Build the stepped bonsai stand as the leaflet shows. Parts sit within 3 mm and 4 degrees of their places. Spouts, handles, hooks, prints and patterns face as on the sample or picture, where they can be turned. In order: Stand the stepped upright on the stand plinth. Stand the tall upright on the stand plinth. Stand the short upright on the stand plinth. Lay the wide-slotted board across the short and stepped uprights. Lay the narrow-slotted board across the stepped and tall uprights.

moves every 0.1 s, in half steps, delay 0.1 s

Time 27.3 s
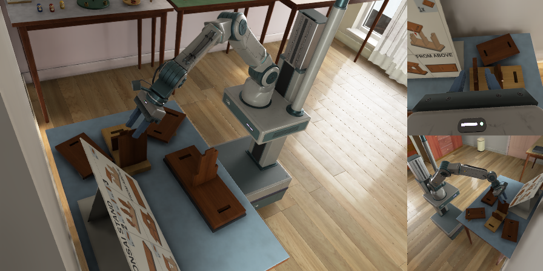C543 R467690444451582470447499585045e545629534

hold
hold
hold
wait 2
R500500500500500500460
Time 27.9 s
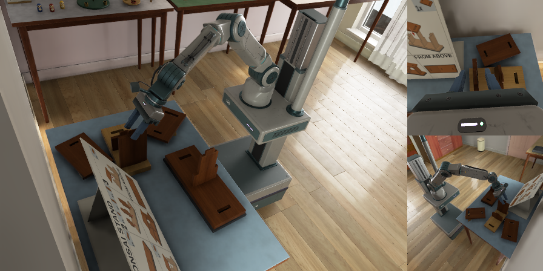C543 R467691443451582470447499585045e545630534

R500500500500500500460
R500500500500500500467
hold
hold
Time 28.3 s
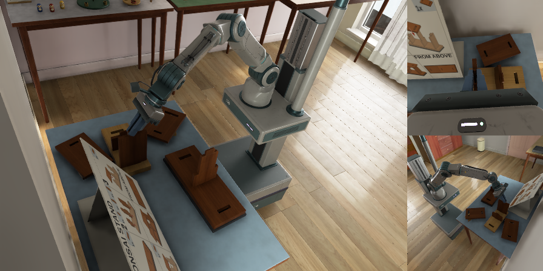C543 R467691443451582470447499585007e545630534

hold
R500498500
R500494500
R500486500
R502476501
R506464502
R512450504
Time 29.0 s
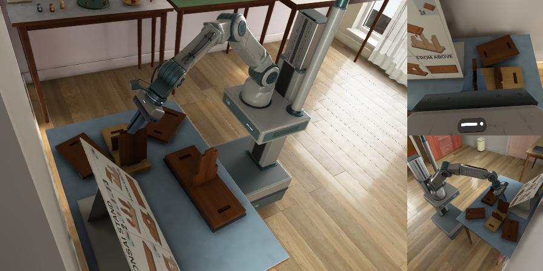C543 R467688443451582470447499585007e545629534

R529440508
R553434514
R583442521e551444541
R605454525497500500500
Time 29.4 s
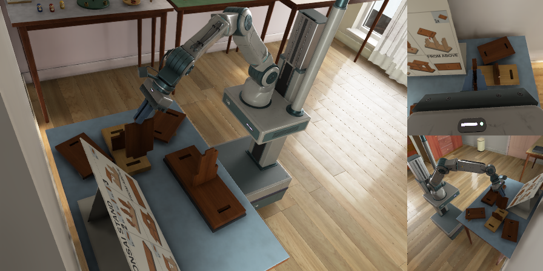C543 R474676445450582470447499585007e549624537

R619476531
R623500532
R617522530500498500500
R601534527
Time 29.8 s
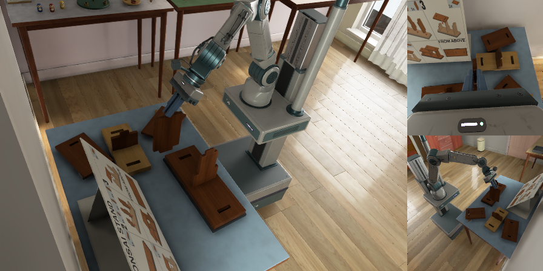C543 R498673451450581469447500585007e564612546

R579534523
R553526514
R528516507
R510506503
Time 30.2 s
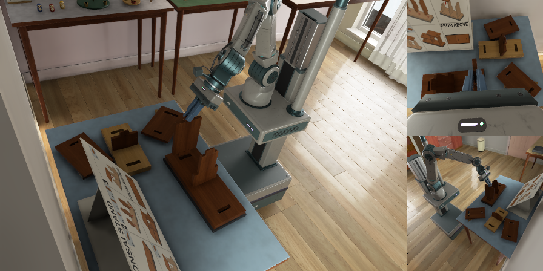C543 R512679455450581469446499584007e575607551

hold
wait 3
R500502500
R500506500501498498500
R500514500
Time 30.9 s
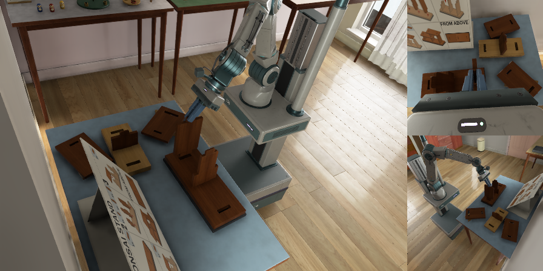C543 R513679455450581469446500584007e575607552

R499518502503496497500
R500526500
R500528500
R500532500
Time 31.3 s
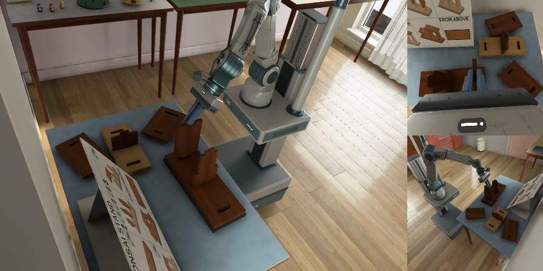C543 R513683455452582469444499583007e574607551

R500532500
R498536499
R498534499
R497530500
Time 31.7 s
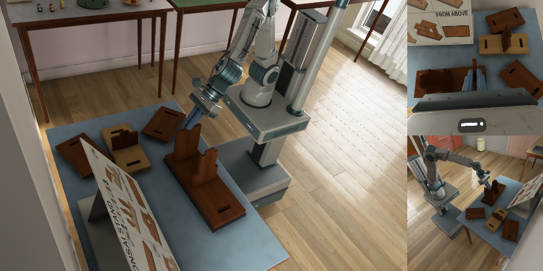C543 R513688455452582469444499583007e573608549

R496532499
hold
hold
R497526497
R497518497
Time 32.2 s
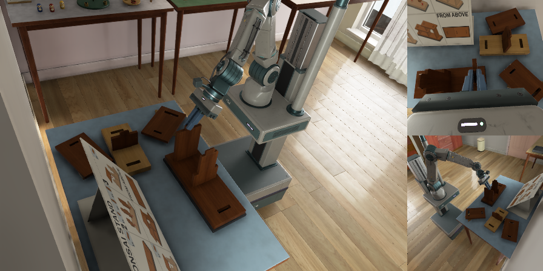C543 R513688455451581468444499583007e573608549

R498510499
R497502500
hold
R500502500
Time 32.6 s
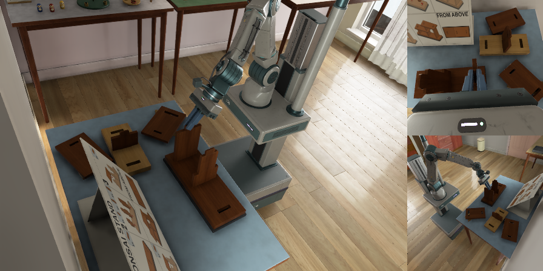C543 R513688455452582468444499583007e574608550

hold
hold
R500502500500500497538
hold
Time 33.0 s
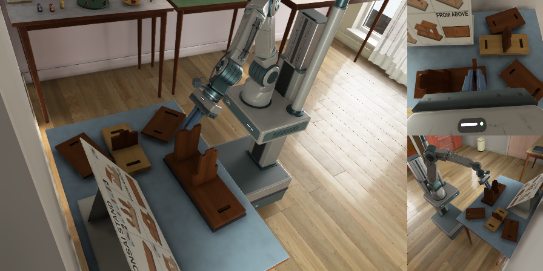C543 R513688455452582468444499583007e573608549

hold
hold
R502498501
R503494503
R507486508
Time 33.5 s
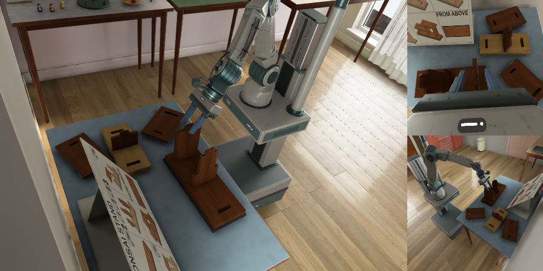C543 R513689455453582468444500583045e573608550

R510474510
R500468513
R476466511500502500500
R441478509500504500500
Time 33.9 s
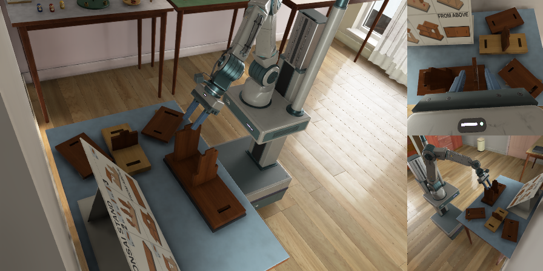C543 R514684456453582468444500583045e575606552

R407496507500504500500
R383516509497504500500e432528486
R372534513497506500500
R371546520499506502500
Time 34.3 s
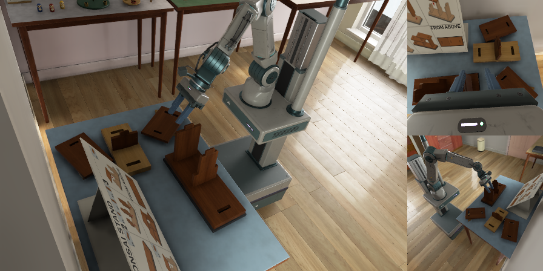C543 R498682458452582469446500584045e568609551

R376556524500506503500
R388560525500504503500
R402562529500504503500
R427552524499504502500
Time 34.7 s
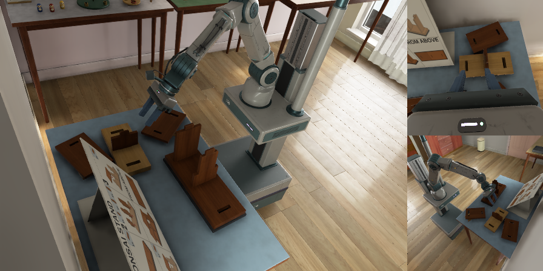C543 R473693463450582471450500586045e553617548

R452536518
R475518508499502502500
R490508502
hold
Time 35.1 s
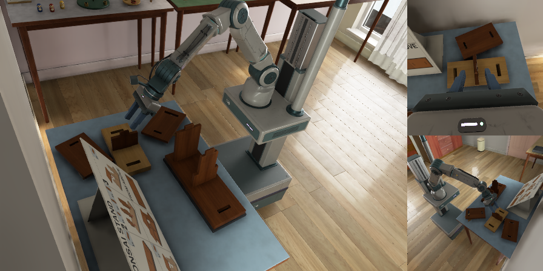C543 R462701467449581471451500587045e546622547

R500500500
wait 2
R498504499
R495510496502498501500
R489520494503498500500
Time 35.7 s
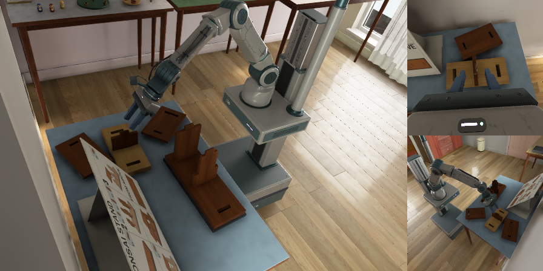C543 R462702466449581471452500587045e546623546

R485528490
R482532488501498498500
R482532488
R483528492
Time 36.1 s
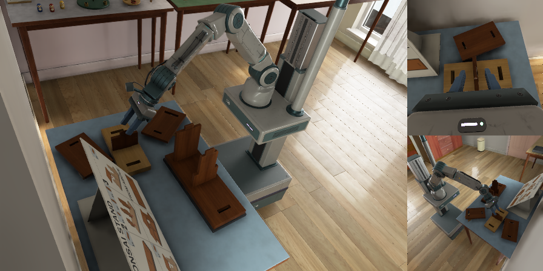C543 R459708464450582472450499587045e543626544

R487520494
R491512495
R495506496
hold
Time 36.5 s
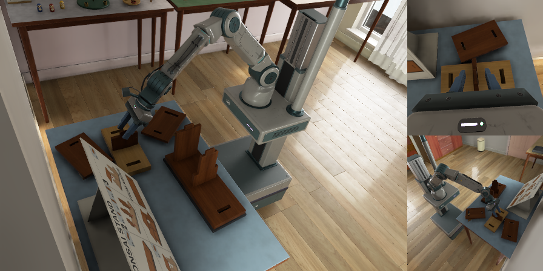C543 R456711463450582472450499587045e540629542

hold
R500500500
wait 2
R500500500500500500460
R500500500500500500460
R500500500500500500460
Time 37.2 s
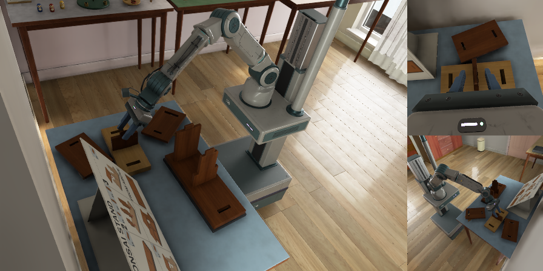C543 R456712463449582472450499587030e539630541

R500500500500500500486
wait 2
R500498500
R500494500
R500486500
R502474501
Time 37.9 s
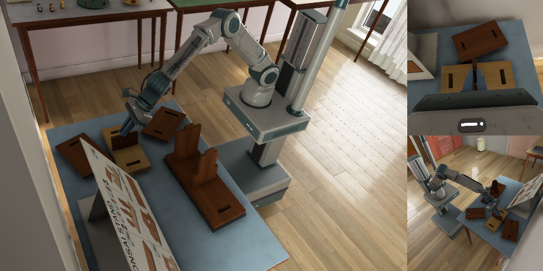C543 R456712463450582472450499587007e539630542

R501462496
R505450484
R511440460e503502490
R521432435
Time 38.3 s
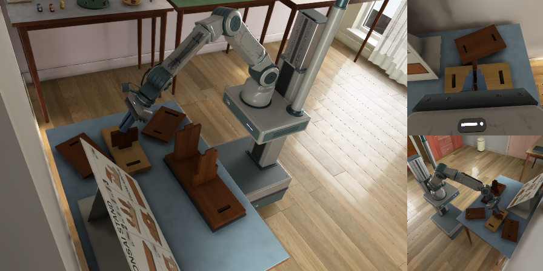C543 R456705462450582472450499587007e541628542

R532432413
R547438394500498500500
R560448387
R570460387499498502500
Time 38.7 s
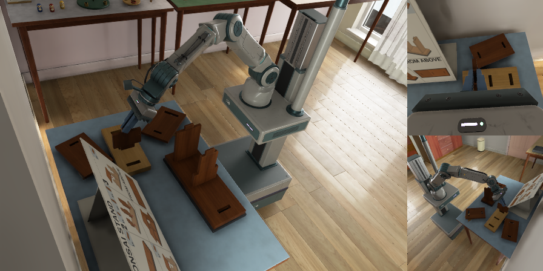C543 R462692446450582472450499586007e542632534

R582472391
R593482397499498502500
R602494405
R609504413497498500500
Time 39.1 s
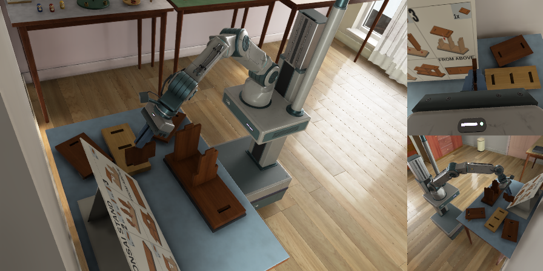C543 R478686424450581471449499586007e549638519

R617514425e543510455
R622518434498498499500e546504465
R625526447500498500500
R629532455500496500500
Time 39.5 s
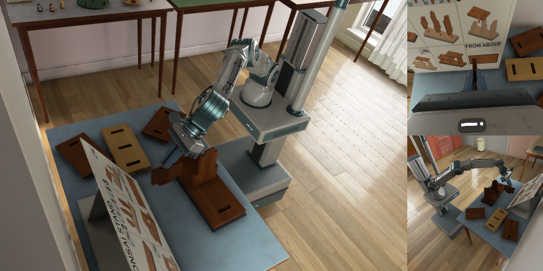C543 R501688408450581470448500585007e559640509

R632534467
R633534481498498499500
R627534492
R617532501
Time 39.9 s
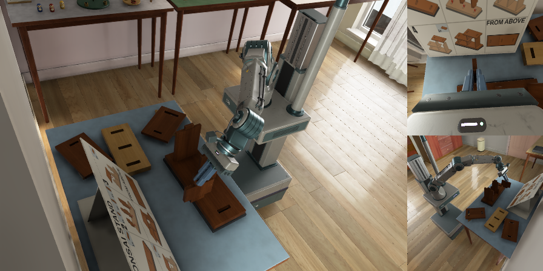C543 R527694400450581469446500584007e570637506

R590524506
R562516506
R533508503
R513504503
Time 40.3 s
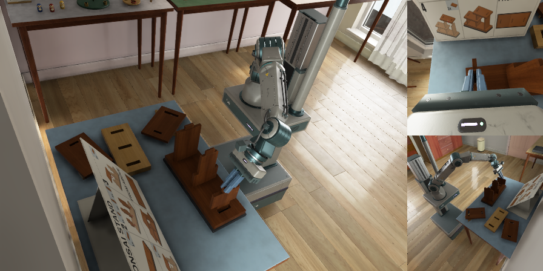C543 R546699401450581468446500584007e579633506

hold
hold
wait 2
R500502500500498500500
R500506503502496501500
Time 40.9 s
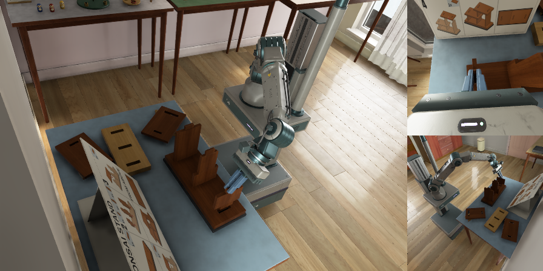C543 R548700401451581469446500584007e580633506

R500512503502496501500
R500516503502496501500
R500522503
R499526502
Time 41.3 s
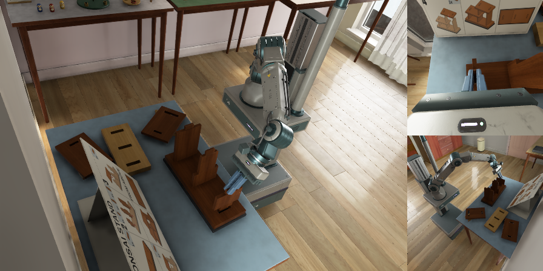C543 R548702401451581468444499583007e579633506

R500528500
R500530500
R500532500
R498538499e491514492
